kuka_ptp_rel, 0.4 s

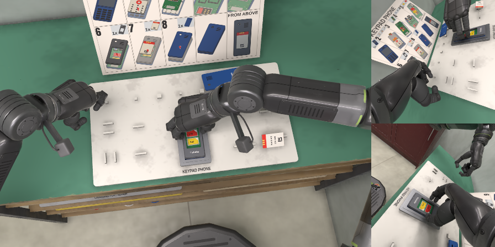R joints 117 32 -103 104 119 -48 -27, 452 1 51, 0 1 -100, 1 100 1, 40, tips 15 20 124, 24 74 125, 6 74 125, -10 40 66, -21 39 60. L joints 78 56 -44 106 88 -82 -6, 513 231 85, -1 0 -100, -64 76 1, 13, tips 18 -27 107, 17 -67 108, 7 -43 74, -10 -40 66, -21 -39 59. Torso joints 171. Base. Camera 210 44 892, 30 -3 -95, -13 -99 -1

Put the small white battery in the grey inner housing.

R: PTP_REL {A1 -1.19, A2 1.21, A3 3.32, A4 -2.29, A5 4.72, A6 -7.64, A7 -10.24}
R: GRIP(41.0)
L: GRIP(13.4)
